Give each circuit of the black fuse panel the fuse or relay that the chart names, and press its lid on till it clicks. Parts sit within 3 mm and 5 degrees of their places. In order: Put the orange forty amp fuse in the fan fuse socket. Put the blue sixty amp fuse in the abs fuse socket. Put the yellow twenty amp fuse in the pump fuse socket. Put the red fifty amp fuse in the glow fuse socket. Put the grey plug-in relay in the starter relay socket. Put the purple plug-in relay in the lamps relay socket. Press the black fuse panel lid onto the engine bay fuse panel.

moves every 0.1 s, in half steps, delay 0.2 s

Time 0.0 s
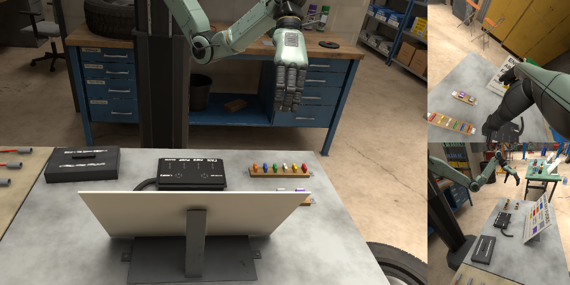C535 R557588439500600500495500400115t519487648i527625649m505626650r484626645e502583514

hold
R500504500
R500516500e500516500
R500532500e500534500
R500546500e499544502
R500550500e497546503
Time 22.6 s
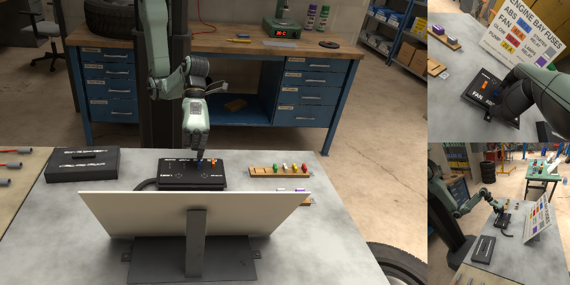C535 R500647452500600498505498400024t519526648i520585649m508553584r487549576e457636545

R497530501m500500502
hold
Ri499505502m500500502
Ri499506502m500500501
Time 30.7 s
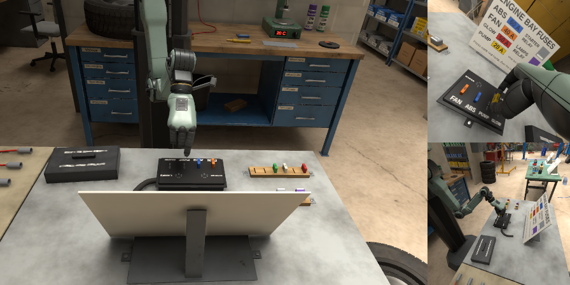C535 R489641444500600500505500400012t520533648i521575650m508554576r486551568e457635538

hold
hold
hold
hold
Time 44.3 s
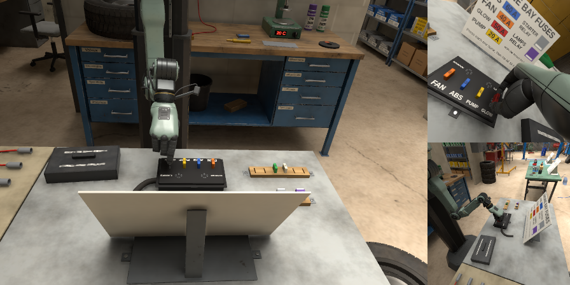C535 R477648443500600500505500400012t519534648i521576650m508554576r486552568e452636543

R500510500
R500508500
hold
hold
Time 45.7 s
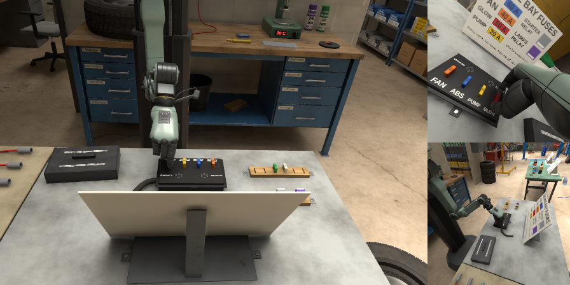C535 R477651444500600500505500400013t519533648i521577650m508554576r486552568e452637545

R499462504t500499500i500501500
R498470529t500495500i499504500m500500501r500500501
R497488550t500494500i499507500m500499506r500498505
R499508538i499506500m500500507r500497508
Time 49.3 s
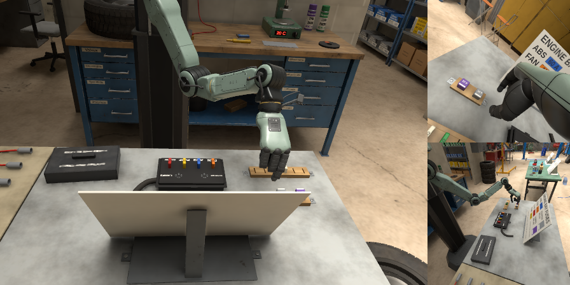C535 R556640423499600501507501400025t519526649i520587650m508553589r487549579e492614512

R517536493
R501528496
R496516499
hold
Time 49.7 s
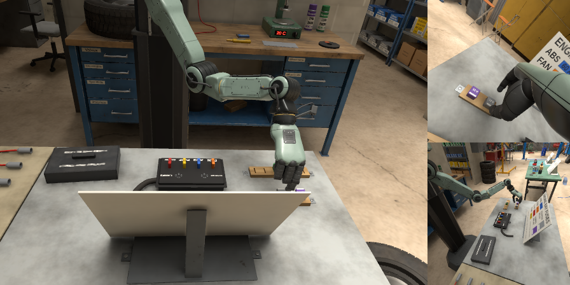C535 R564647421500600501507501400025t519526649i520587650m508553589r487549579e498608510

hold
hold
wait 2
R500516500
R500532500
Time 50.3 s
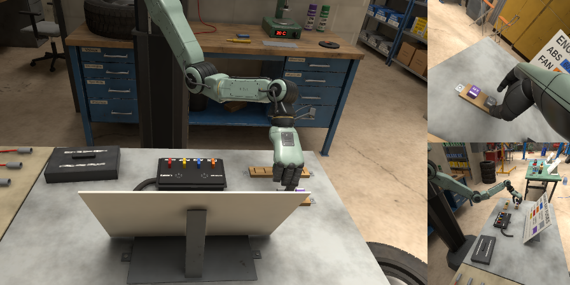C535 R564649420500600500507500400025t519526649i520587650m508553589r487549579e498609510

R498536499
R498528499
R499522502
R500514500
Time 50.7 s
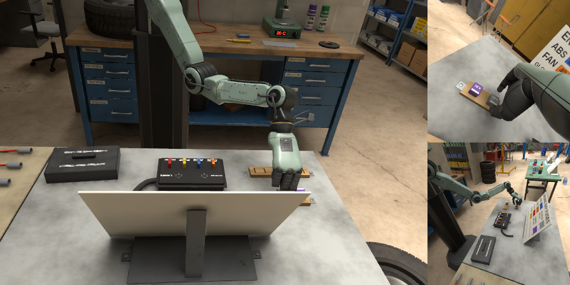C535 R564654420500600500507500400025t519526649i520587650m508553589r487549579e497610511

R500508500
hold
hold
hold
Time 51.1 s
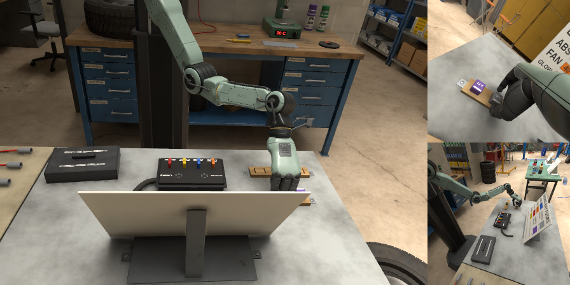C535 R564657420500600500507500400025t519526649i520587650m508553589r487549579e497610511

Rt501503500i500497500
Rt500505500i500496500
Ri500496500
Rt500504500i500495500
Rt500504500i500495500
Rt500504500i500495500
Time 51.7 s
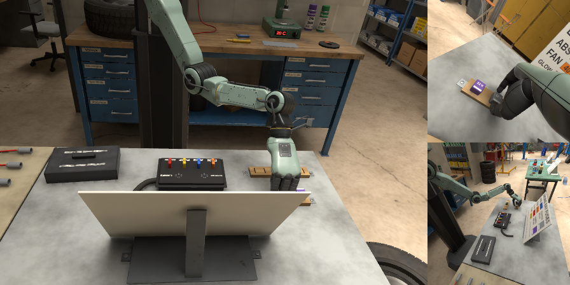C535 R564658420500600500507500400019t519530649i520584650m508553589r487549579e497610511

Rt500504500i500495500
Rt500504500i501495500
Rt500502499i500496499
Rt501510497i502490497m500500498r500500498
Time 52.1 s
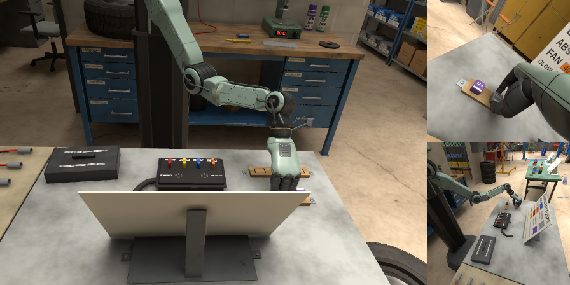C535 R564658420500600500507500400013t519534649i520579650m508553589r487549579e497610511

Rt502518495i503483495m500500496r500500496
Rt502520494i503482494
R500488500t502520494i503481494m500500496r500500497
R500468500m500500496r500500497
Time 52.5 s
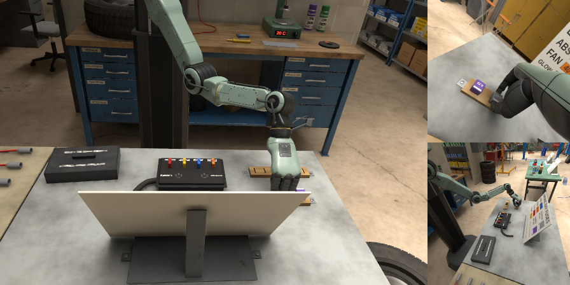C535 R564658420500600500507500400011t520535648i521577650m508553587r487549577e497610511

R497446501m500500496r500500497
R493426502m500500496r500501497
R473420505m500500496r500501497
R445426512
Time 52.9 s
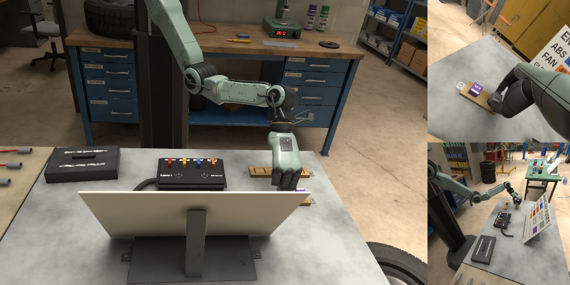C535 R563651421501600500507500400010t520536648i522577650m508553582r487549573e497610511

R419448518501502503500m500500497r500501497
R403474521
R395492522m500501498r500501498
R394500524502502501500
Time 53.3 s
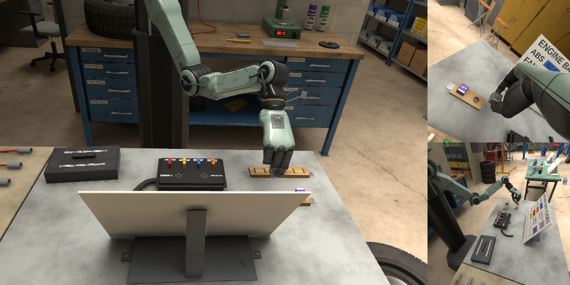C535 R553636423501600499507499400010t520536648i522577650m508553578r487550570e493613512

R394502524
R392502523
R395506522
R402514520501502503500
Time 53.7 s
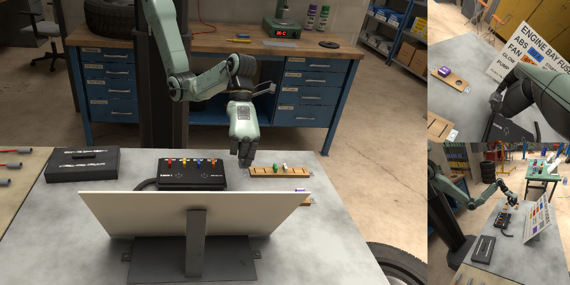C535 R530635428501600499506499400010t519536648i522577650m508554576r487551568e480622517

R417524517
R445536512
R472538507t504519495r500501499
R490530503
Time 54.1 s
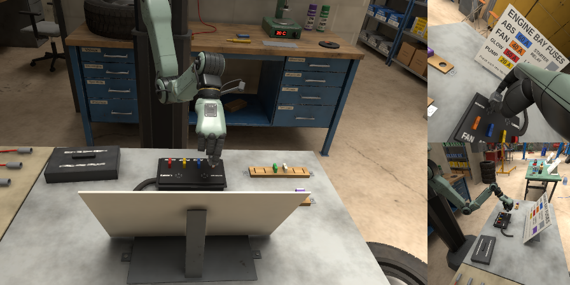C535 R509637432500600499505499400010t519536648i522577650m508554576r487551568e468629524

R498518499
hold
R500502500
hold
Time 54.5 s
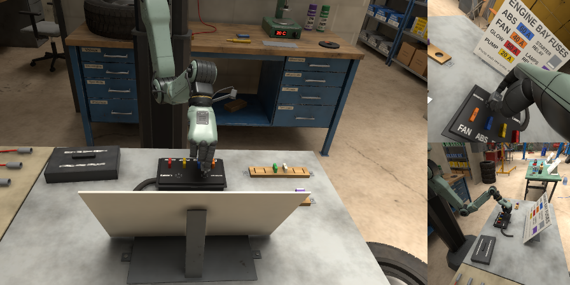C535 R505644433500600500505500400010t521536648i522577650m508554576r486552567e465631528

hold
hold
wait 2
R497512503
R496522505
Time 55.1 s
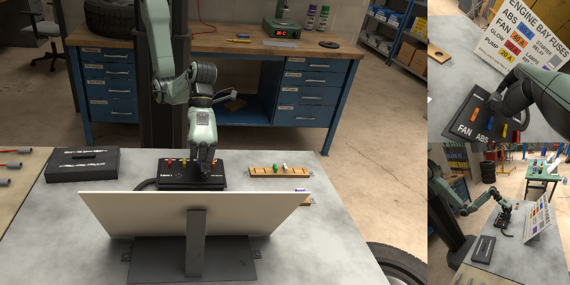C535 R505644433500600500505500400010t521536648i522577650m508554576r486552567e465631528

R497520503
R500512500
R500512500
R500512500
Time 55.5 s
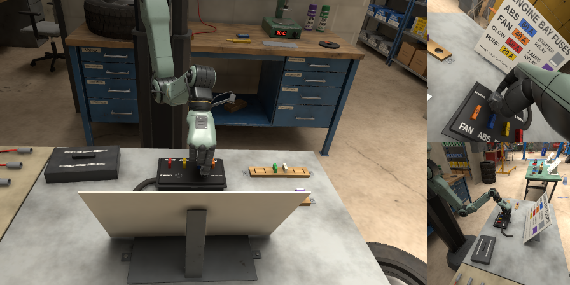C535 R504648434500600500505500400010t521536648i522577650m508554576r486552567e464632530

R500508500
hold
hold
R500510500
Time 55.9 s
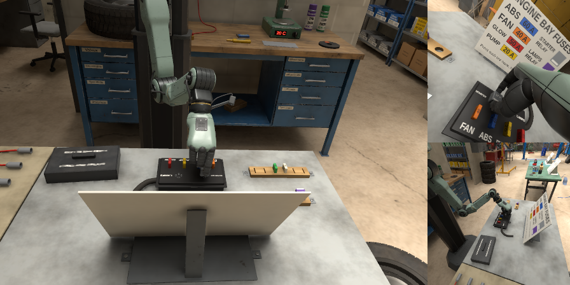C535 R505649434500600500505500400010t521536648i522577650m508554576r486552567e463632531

R500514500
hold
R498512499
hold
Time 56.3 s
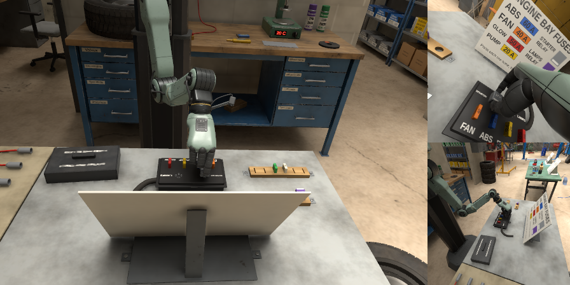C535 R505650434500600499505499400010t521536648i522577650m508554576r486552567e463632531

hold
R500508500t501515496i501485496
R500506500t500505499i500495499
R500504500t500499500i501500500
R498498499i501500500
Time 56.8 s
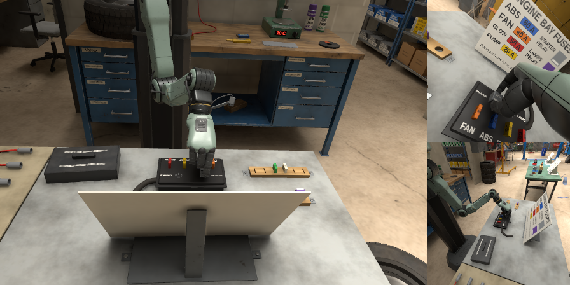C535 R505650434500600500505500400011t520536648i521577650m508554576r486552567e463632531

R498478499i500501500
R501460504t500499500
R501468528t500497500i499503500
R501488549t500493500i499506500m500499504r500498504
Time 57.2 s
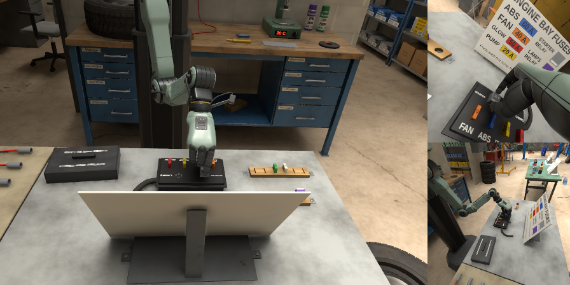C535 R504647434500600500505500400013t521534649i522579650m508554576r486552567e463632531

R500508536t500493500i499507500m500498508r500498506
R500522513t499495500m500498509r500499506
R500530500i499502500m500500507r500499507
R500534500m500501505r500499506
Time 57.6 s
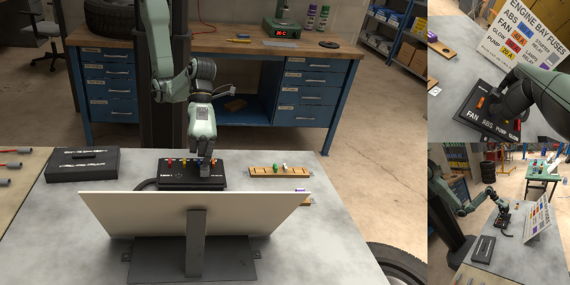C535 R504645441500600499505499400022t520527649i520585650m508552582r487550572e463633534

R497538503i499502500m500500503r500499505
R495542502m500500503
R496538501i499503501
Ri499505502
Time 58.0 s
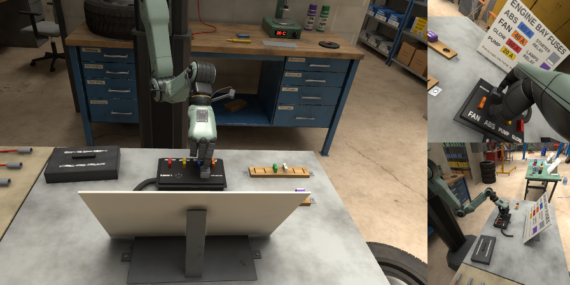C535 R505647441501600497505496400023t520526649i520584649m508552588r487549579e462634536

Ri499506502
Ri498507502
R497530501i498508502
R498510499
R501486496i498509502
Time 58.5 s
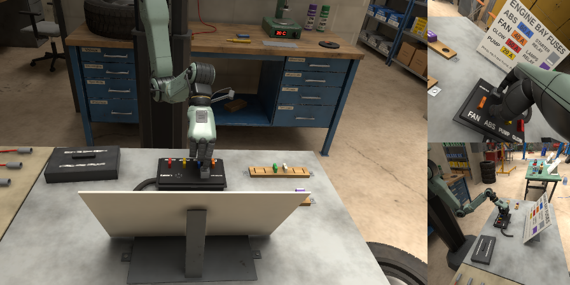C535 R505647441501600496505496400023t520526649i520583649m508552590r487549579e461634537

R509470493
R522460493i500499500
R546468489i501495499
R573480481
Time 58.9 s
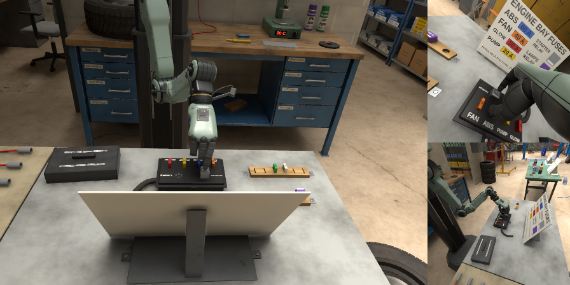C535 R506644440500600499505499400027t520526649i519592651m508552590r487549579e463633534

R592492475
R603498473501498498500
R605500474
R605498474
